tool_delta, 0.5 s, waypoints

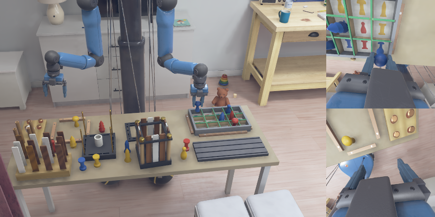R -590 1065 1575, -6 99 -8, -100 -7 -2, 94. L 216 1122 1576, 0 100 0, -100 0 -3, 35. Base. Camera 1226, 1 59 81, 100 -1 0

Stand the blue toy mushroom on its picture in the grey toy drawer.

R500500500 L500501512500500500465 B500500500
